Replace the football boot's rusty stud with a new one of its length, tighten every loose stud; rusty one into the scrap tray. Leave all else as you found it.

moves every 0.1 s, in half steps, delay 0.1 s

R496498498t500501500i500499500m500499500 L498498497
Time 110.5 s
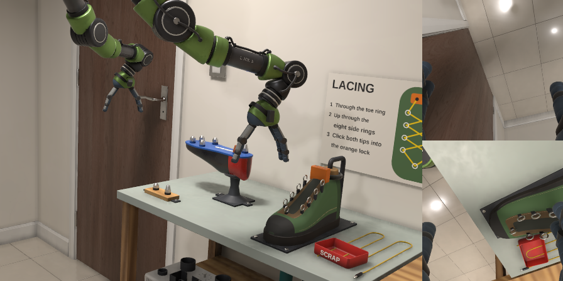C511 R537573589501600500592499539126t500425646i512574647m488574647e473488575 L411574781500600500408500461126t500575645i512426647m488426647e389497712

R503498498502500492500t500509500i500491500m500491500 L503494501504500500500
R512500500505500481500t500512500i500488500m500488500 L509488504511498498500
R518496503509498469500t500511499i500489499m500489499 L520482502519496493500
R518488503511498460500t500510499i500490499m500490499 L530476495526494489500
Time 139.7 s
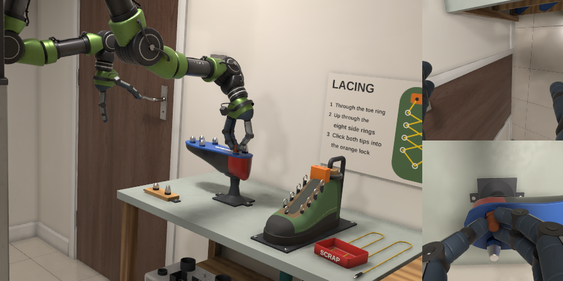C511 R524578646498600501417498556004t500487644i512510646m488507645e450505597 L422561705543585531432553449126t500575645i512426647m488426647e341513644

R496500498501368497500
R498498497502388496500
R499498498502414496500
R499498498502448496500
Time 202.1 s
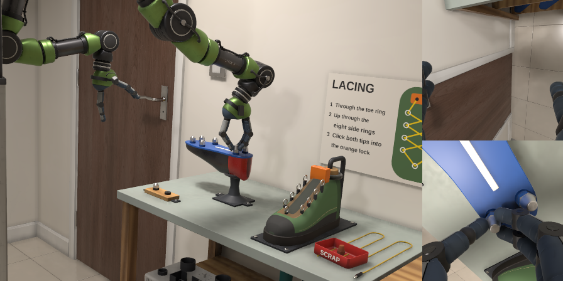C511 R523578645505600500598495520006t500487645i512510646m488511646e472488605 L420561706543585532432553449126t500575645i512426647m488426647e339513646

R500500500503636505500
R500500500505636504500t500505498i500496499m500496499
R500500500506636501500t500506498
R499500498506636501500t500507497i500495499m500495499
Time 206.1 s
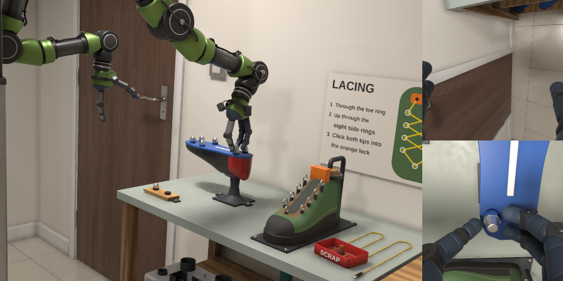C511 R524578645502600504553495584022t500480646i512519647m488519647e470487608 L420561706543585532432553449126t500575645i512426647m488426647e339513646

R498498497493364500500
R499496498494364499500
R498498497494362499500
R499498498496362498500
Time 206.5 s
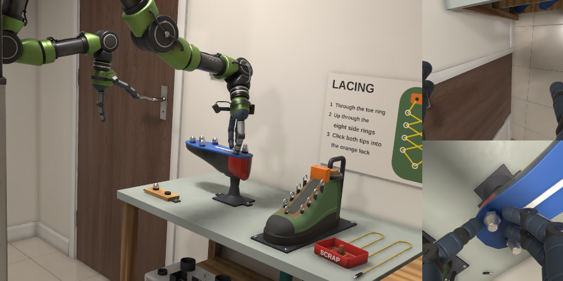C511 R524578646499600502472498596022t500480646i512519647m488519647e459496606 L420561706543585532432553449126t500575645i512426647m488426647e339513646

R499498498498364497500
R499498498499364498500
R499498498502364499500
R499500498502368499500
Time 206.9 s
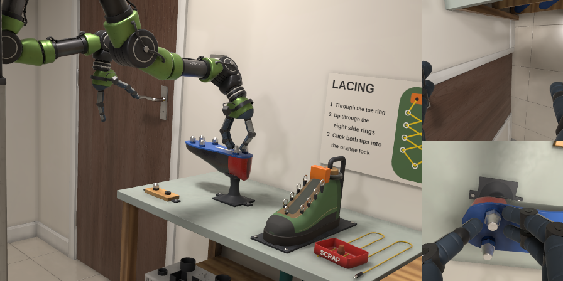C511 R524578646499600499409499542022t500480646i512519647m488519647e447507597 L420561706543585532432553449126t500575645i512426647m488426647e339513646

R499500498502374499500
R499498498501406497500
R502498499502448496500
hold
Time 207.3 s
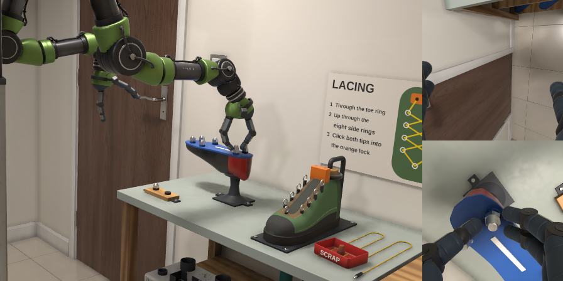C511 R524578646500600499403500474022t500480646i512519647m488519647e441511588 L420561706543585532432553449126t500575645i512426647m488426647e339513646

R499500498
hold
Rt500502500i500498500m500498500
Rt500505500i500494500m500495500
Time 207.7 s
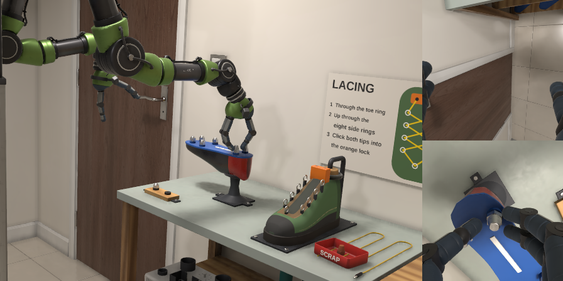C511 R524578646500600500404500471022t500480646i512519647m488519647e440512586 L420561706543585532432553449126t500575645i512426647m488426647e339513646

R496502498499502503500t500505500
R496502498499504503500t500505500i500494500m500495500
R496502498499506503500t500505500i500495500m500495500
R498500497500514500500t500501500i500498500m500499500
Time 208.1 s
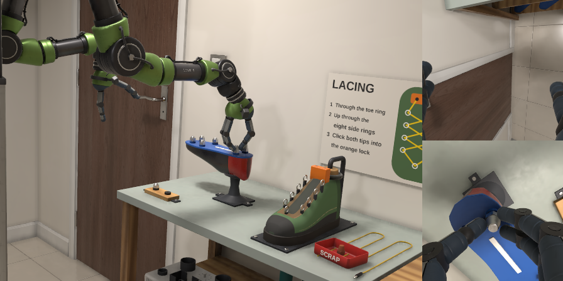C511 R524578646499600500404499472011t500485646i512513647m488514647e440512587 L420561706543585532432553449126t500575645i512426647m488426647e339513646

R498500497500524500500t500504498i500497499m500498499
R498500497500544500500t500508496i500495497m500496498
R498500497500566500500t500511495i500493496m500494497
R496500498498592501500t500510496
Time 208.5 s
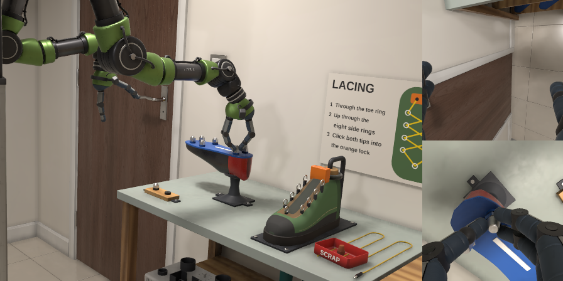C511 R524578645499600500400499490006t500487645i512509646m488511646e441511588 L420561706543585532432553449126t500575645i512426647m488426647e339513646

R495500496497614499500t500510496i500495498m500495498
R495498496497628499500i500496499m500496499
R495498496497634499500
R495498496498634501500
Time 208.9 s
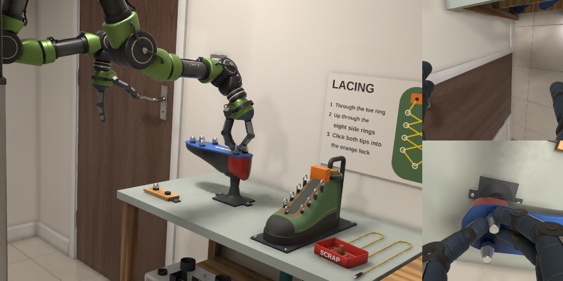C511 R524578645499600501417499556004t500487645i512508645m488510645e446507595 L420561706543585532432553449126t500575645i512426647m488426647e339513646

R495500496500634500500
R495500496501634502500
R493498497504636502500
R493498497504636502500
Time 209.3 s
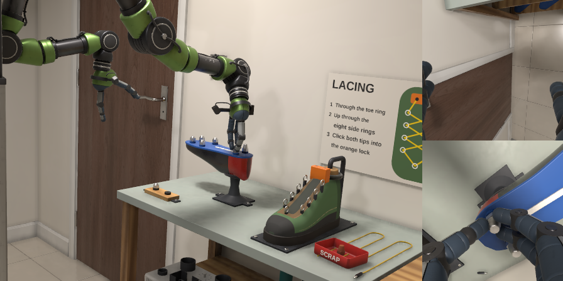C511 R524578645500600502486498599004t500488644i512509645m488510645e458498605 L420561706543585532432553449126t500575645i512426647m488426647e339513646

R494498499503634501500
R494498499502634499500
R494498499502634499500
R496498500500634500500i500495498m500494498
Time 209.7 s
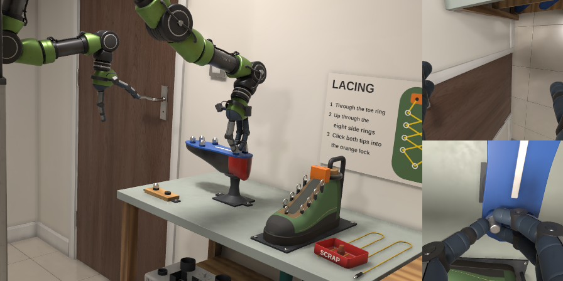C511 R523578645503600504564495577004t500488644i512509645m488511646e469488608 L420561706543585532432553449126t500575645i512426647m488426647e339513646

R496498500499634503500
R497498499499634506500
R497500499499634506500
R499500498500634507500
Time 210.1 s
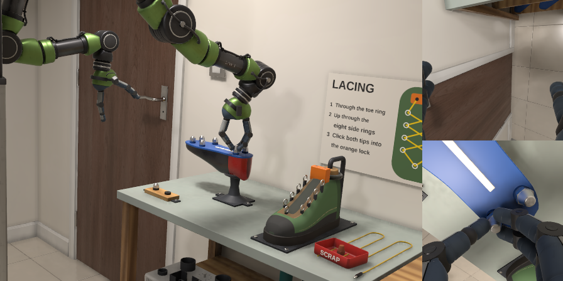C511 R523578646504600500600497504004t500489644i512509646m488511646e471489603 L420561706543585532432553449126t500575645i512426647m488426647e339513646

R499500498501634506500
R499500498502634503500
R498500497503634501500
R498500497503634501500
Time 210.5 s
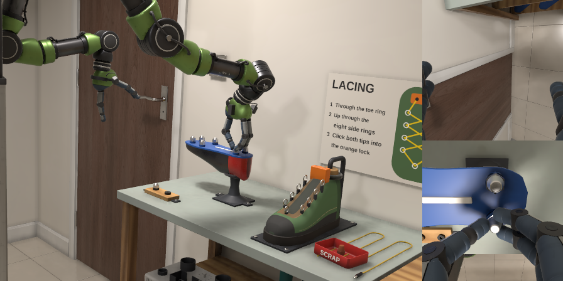C511 R523578646500600499571499429004t500489644i512509645m488511646e465498594 L420561706543585532432553449126t500575645i512426647m488426647e339513646

R498500497502636499500
R497500495500636500500
R495500496500634500500
R496500498502618499500
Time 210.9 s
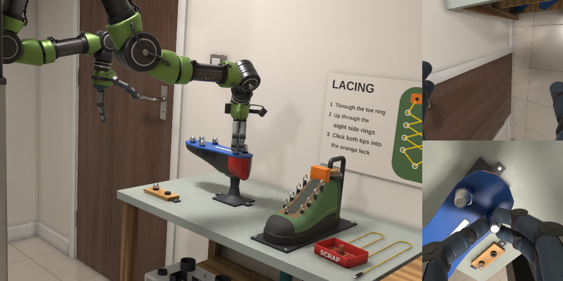C511 R524578646499600499495499400004t500488644i512509645m488510646e451508586 L420561706543585532432553449126t500575645i512426647m488426647e339513646

R496500498501594497500
R496498498501560497500
R494498499499530498500
hold
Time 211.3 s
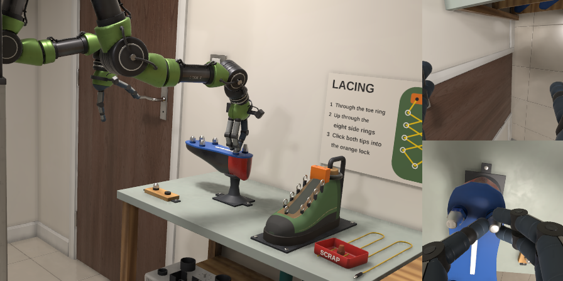C511 R524578646499600501445500417004t500488644i512509645m488510646e443512584 L420561706543585532432553449126t500575645i512426647m488426647e339513646

hold
hold
R497498499500500500500
hold
